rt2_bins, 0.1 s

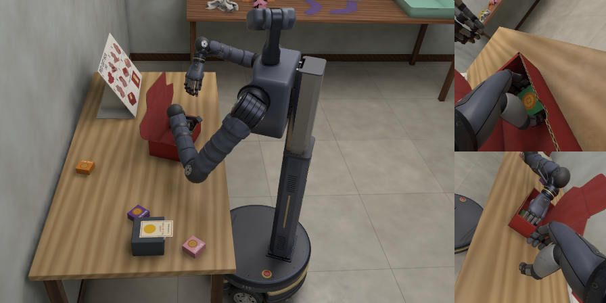R 433 -248 925, 0 3 -100, -2 100 3, 43, tips 15 17 124, 21 76 125, 4 76 125, -13 77 122, -28 78 110. L 413 -45 800, 1 0 -100, -2 100 0, 55, tips 16 -10 124, 21 -80 125, 4 -80 125, -13 -80 122, -27 -77 109. Base. Camera -214 1536 2069, 20 -75 -62, -96 -29 4

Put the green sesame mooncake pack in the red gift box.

0 128 128 128 128 128 128 139 128 128 128 128 128 128 128 128 128 128 128 128 128 128 128 128 128 128 128 128 128 109 128 131 128 128 126 128 128 126 128 128 126 128 128 128 128 128 128 128
